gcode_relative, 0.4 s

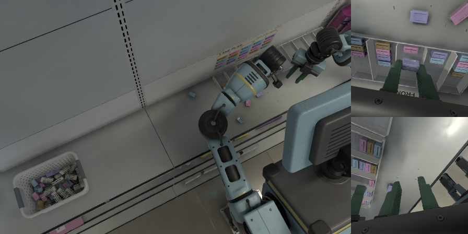R 447 -186 1098, -5 27 -96, -81 -58 -12, 31. L 539 -66 1059, 21 -6 -98, 8 100 -5, 28. Base. Camera 177 484 2136, 30 -16 -94, -44 -90 1

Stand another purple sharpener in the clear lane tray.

T1 G91 G1 X-6.9 Y-37.9 Z-4.9 A-16.4 B-9.8 C39.2 S30.7
T2 G91 G1 X6.9 Y-1.4 Z-0.6 A2.1 B1.5 C4.2 S22.9
